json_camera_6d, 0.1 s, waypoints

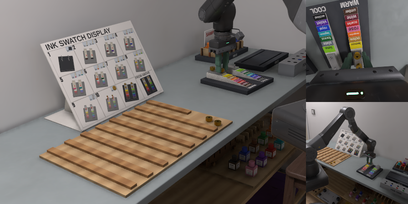R 273 -133 1647, 4 93 38, -74 28 -61, 31. Base. Camera 566, -4 -93 -37
{"arm": {"position": [0.273, -0.133, 1.647], "rotation": [0.666, 0.256, -0.700, -0.745, 0.280, -0.606], "gripper": 0.031}, "base": [0.000, 0.000, 0.000]}

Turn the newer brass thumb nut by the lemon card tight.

{"arm": {"position": [0.273, -0.134, 1.646], "rotation": [0.907, 0.124, -0.402, -0.419, 0.356, -0.835], "gripper": 0.025}, "base": [0.000, -0.001, 0.000]}
